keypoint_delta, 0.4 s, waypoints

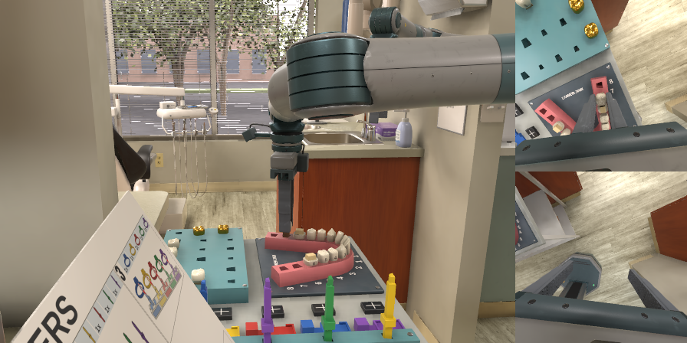R 345 146 1241, 0 100 0, 44 0 90, 128. L 62 341 898, 1 100 0, 22 0 98, 24. Base. Camera 374, 0 24 97, 100 0 0

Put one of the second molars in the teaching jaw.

R500500500500500500500500500 L500513500499499494502499506 B500500500
